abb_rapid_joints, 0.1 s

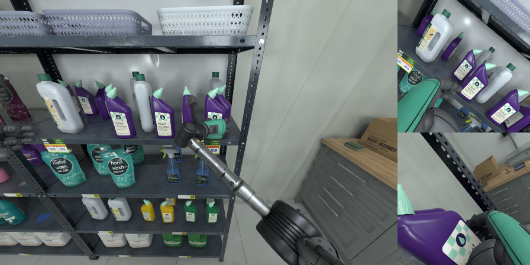R joints 52 -2 -46 82 -42 -98 144, 633 -59 75, 97 -1 -25, -1 -100 0, 80, tips 17 -2 126, 21 93 127, 4 93 126, -13 93 122, -27 92 108. L joints -12 34 67 134 90 -78 63, 330 391 152, 56 -79 -26, -82 -58 0, 96, tips 15 17 121, 21 -110 121, 4 -112 123, -13 -112 119, -28 -109 99. Torso joints 430. Base. Camera 93 2 299, 89 1 -46, 1 -100 0
T_ROB_R: MoveAbsJ [52.5,-2.3,-46.0,82.0,-42.3,-98.1,143.6], vmax, fine, tool0;
T_ROB_R: g_MoveTo 80.2;
T_ROB_R: Set_thumb [16.9,-2.3,125.8];
T_ROB_R: Set_index [21.3,92.9,126.5];
T_ROB_R: Set_middle [4.1,92.9,126.4];
T_ROB_R: Set_ring [-12.8,92.8,122.5];
T_ROB_R: Set_little [-27.3,91.9,108.0];
T_ROB_L: MoveAbsJ [-11.7,33.8,67.4,134.2,90.4,-77.8,63.4], vmax, fine, tool0;
T_ROB_L: g_MoveTo 96.0;
T_ROB_L: Set_thumb [15.4,16.9,120.8];
T_ROB_L: Set_index [20.8,-110.3,121.4];
T_ROB_L: Set_middle [4.1,-111.6,122.8];
T_ROB_L: Set_ring [-12.6,-111.7,118.7];
T_ROB_L: Set_little [-28.4,-109.3,98.9];
Set_torso [430.5];
Set_base [0.0,0.0,0.0];

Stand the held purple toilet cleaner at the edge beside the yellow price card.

T_ROB_R: MoveAbsJ [52.4,-1.8,-46.4,82.4,-41.6,-98.6,143.9], vmax, fine, tool0;
T_ROB_R: g_MoveTo 67.2;
T_ROB_R: Set_thumb [16.4,1.2,126.3];
T_ROB_R: Set_index [21.3,91.9,126.5];
T_ROB_R: Set_middle [4.1,92.4,126.4];
T_ROB_R: Set_little [-27.4,91.9,108.1];
T_ROB_L: MoveAbsJ [-11.7,33.9,67.4,134.3,90.3,-77.7,63.5], vmax, fine, tool0;
T_ROB_L: Set_thumb [15.2,17.8,120.9];
T_ROB_L: Set_index [20.7,-109.8,121.8];
T_ROB_L: Set_ring [-12.6,-111.1,118.6];
T_ROB_L: Set_little [-28.3,-109.2,99.0];
Set_base [0.0,-0.1,0.0];
